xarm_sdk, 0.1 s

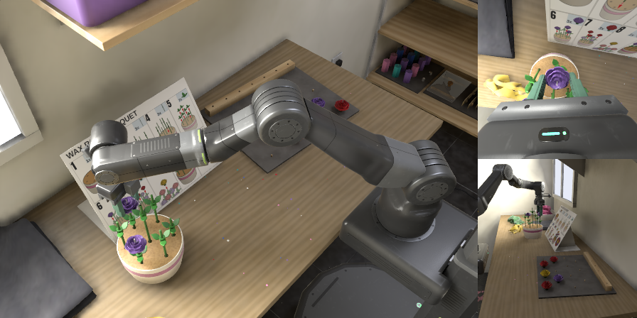R 555 516 1023, 0 0 -100, 26 -97 0, 47. Base. Camera -121 824 1988, 45 -47 -76, -72 -69 0
arm.set_servo_cartesian([554.7, 515.6, 1023.1, 180.0, -0.1, 15.0])
arm.set_gripper_position(362)
base.move(0.0, 0.0, 0.0)

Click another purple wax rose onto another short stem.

arm.set_servo_cartesian([555.1, 515.9, 1016.9, 180.0, -0.1, 15.0])
arm.set_gripper_position(317)
base.move(0.1, 0.0, 0.0)
